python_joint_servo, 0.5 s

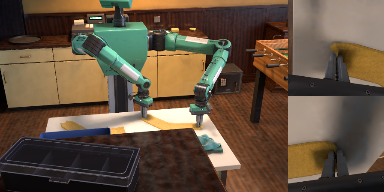R joints 106 -9 -128 108 -86 46 -15, 385 96 14, 2 2 -100, -82 -58 -2, 6. L joints 87 63 -109 102 84 -67 41, 547 384 14, 1 -3 -100, 1 -100 3, 3. Torso joints 638. Base. Camera 2131 -178 954, -90 14 -42, 16 99 -1
right.servo_j([1.855, -0.160, -2.241, 1.885, -1.509, 0.806, -0.256])
right.gripper.move(0.006)
left.servo_j([1.514, 1.097, -1.904, 1.782, 1.472, -1.176, 0.712])
left.gripper.move(0.003)
torso.move(0.638)
base.move(0.000, 0.000, 0.000)

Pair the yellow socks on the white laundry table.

right.servo_j([1.846, -0.161, -2.241, 1.871, -1.499, 0.809, -0.271])
right.gripper.move(0.001)
left.servo_j([1.510, 1.092, -1.905, 1.780, 1.472, -1.175, 0.714])
